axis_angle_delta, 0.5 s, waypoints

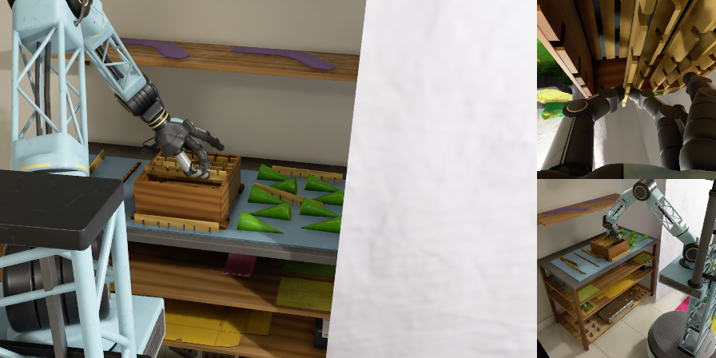R 795 -59 148, 19 -59 -78, 97 1 23, 0, tips 0 -13 175, 30 94 176, 0 9 178, -30 94 177. Base. Camera -562 -349 781, 90 7 -43, 10 -99 4

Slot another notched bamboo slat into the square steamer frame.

position: 0.0 0.0 -0.4; rotation: 0.95 0.32 0.03 0.7; thumb: 0.0 0.6 -0.3; index: 0.0 0.1 0.0; middle: 0.0 -1.0 -0.4; ring: 0.0 0.0 0.0
base: 0.0 0.0 0.0
